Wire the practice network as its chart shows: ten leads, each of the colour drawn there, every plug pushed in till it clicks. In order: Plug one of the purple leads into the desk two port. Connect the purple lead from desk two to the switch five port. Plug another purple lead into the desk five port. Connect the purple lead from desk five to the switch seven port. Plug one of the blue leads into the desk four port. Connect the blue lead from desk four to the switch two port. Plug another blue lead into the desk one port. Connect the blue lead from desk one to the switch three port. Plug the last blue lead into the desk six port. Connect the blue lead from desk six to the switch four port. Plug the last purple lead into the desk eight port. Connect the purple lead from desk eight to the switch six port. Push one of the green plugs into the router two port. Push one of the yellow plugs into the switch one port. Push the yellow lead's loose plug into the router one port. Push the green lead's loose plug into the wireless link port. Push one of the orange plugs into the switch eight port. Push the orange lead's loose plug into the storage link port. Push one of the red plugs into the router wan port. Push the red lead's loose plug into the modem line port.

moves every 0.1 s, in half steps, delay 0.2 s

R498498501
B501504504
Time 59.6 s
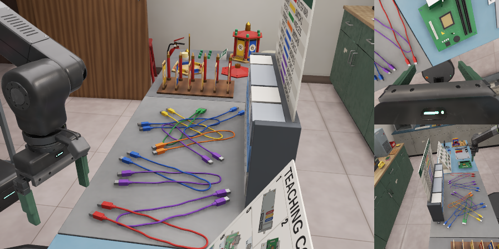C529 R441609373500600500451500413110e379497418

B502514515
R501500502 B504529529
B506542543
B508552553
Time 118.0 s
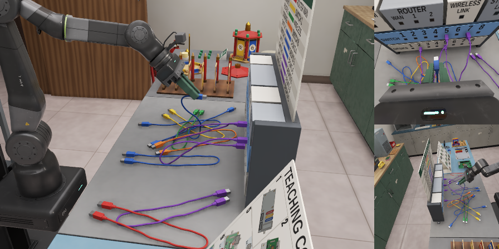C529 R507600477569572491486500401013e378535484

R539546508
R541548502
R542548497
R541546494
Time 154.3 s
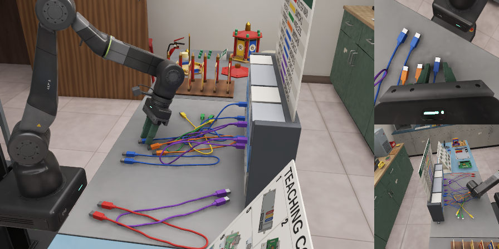C529 R465645487464591481455502589032e408542494

hold
hold
R498496499
R502480501
R506460502
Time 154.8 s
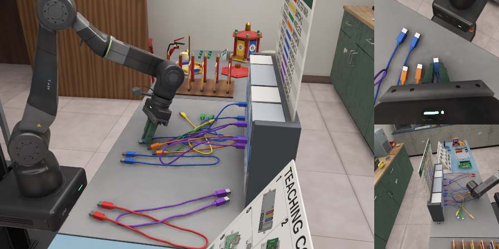C529 R465645487464591481455501589013e409542494

R514432504
R525408507500498500500
R538398506500488500500
R547404502499474502500
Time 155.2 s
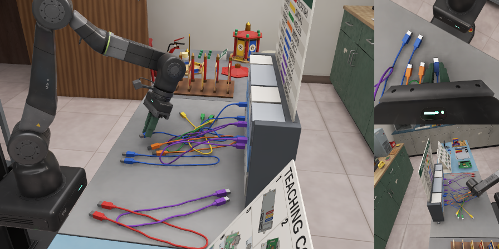C529 R467637488464591481455501589013e406541493

R550430499499454502500
R548458498499438502500
R546478498498430501500
R547486496498430499500
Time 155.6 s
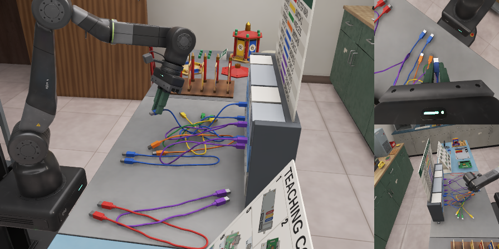C529 R477618489468591474439501579013e406541494

R547490494500430500500
R547490496500430500500
R547490496498430499500
R547488494498430499500
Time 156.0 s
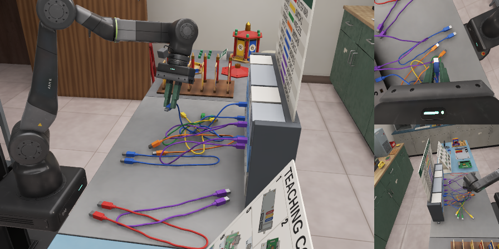C529 R487614488484591461408501539013e408542496

R548488492500430500500
R547486494500430500500
R549484494498428499500
R549484494498428499500
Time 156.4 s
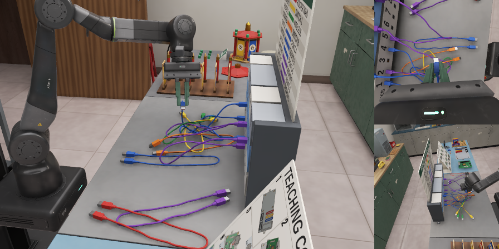C529 R497612487505590458401500488013e406541496

R549484494499430498500
R549486494501430498500
R549486494501430498500
R550488492499430498500
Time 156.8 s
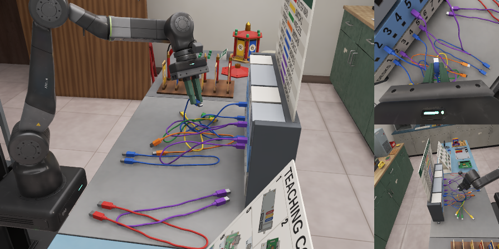C529 R508609486527590465420500440013e404540494

R554490491499430498500
R562496491498432499500
R570512492498450499500
R573528490501470498500
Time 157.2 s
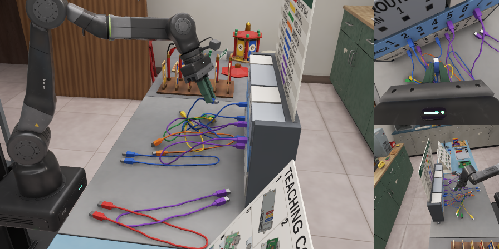C529 R520607485541589483460501408013e405540491

R558532492501486498500
R535524495
R513510497
R502502499
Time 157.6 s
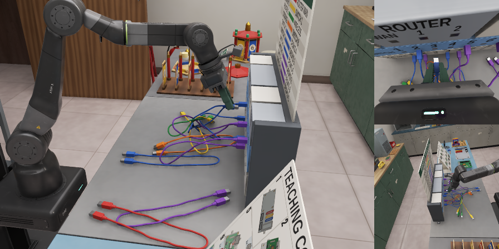C529 R534612483545589494485500401013e417545490

hold
hold
hold
hold
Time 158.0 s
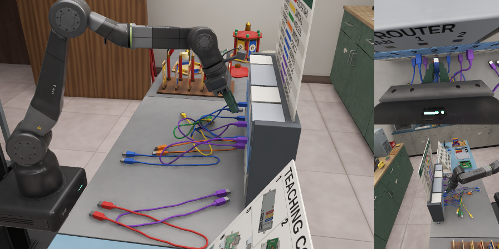C529 R536614483545589494485500401013e419546490

R498496499
hold
hold
hold
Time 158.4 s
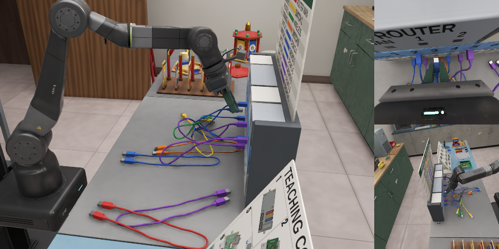C529 R536614483545589494485500401013e419546490

hold
hold
hold
hold
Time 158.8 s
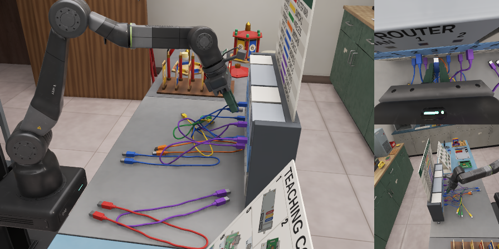C529 R536614483545589494485500401013e419546490

hold
hold
hold
R502498501499498502500
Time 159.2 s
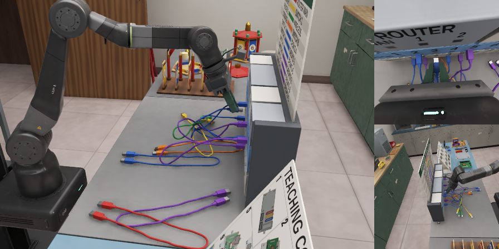C529 R536614483545589494485500401013e419546490

R506498500500498506500
R509498498500500506500
R509500498
R509498498
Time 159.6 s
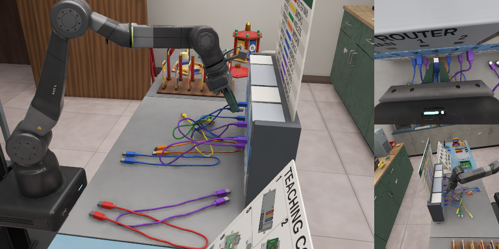C529 R537613483543590494486500401013e420547490

R509496496
R509498496
R509500498
R513496499
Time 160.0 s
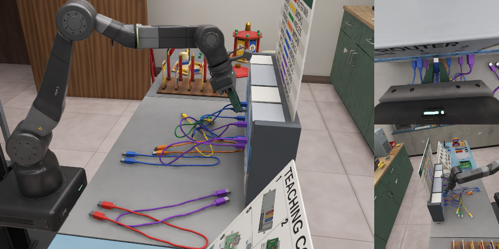C529 R539613482542590494486500401013e423548490

R513498497
R513498497
R513498497
R518498496
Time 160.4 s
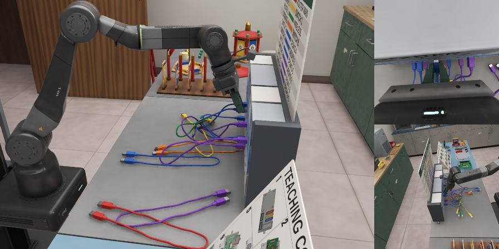C529 R541614482541591494486500401013e426550490

R519498497
R522500495
hold
R515500498
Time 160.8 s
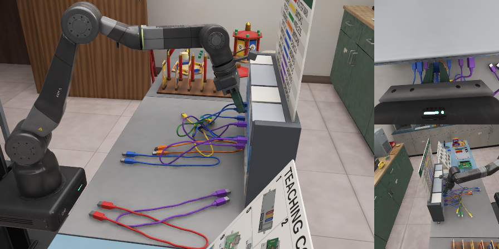C529 R541614482540592494486500401013e427550490

R509498498
R504498499
R501498498
R498498499
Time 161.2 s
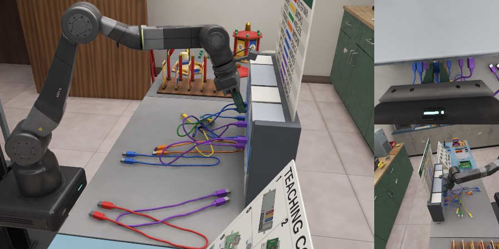C529 R542614482541591494486500401013e427550490

hold
hold
R501496498
R502496499
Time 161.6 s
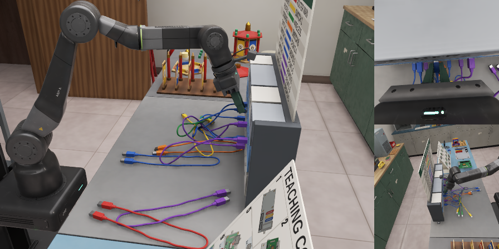C529 R542614482542591494486500401013e425549490

R507498498
R509498498
R511498497
R513498497
R518498496
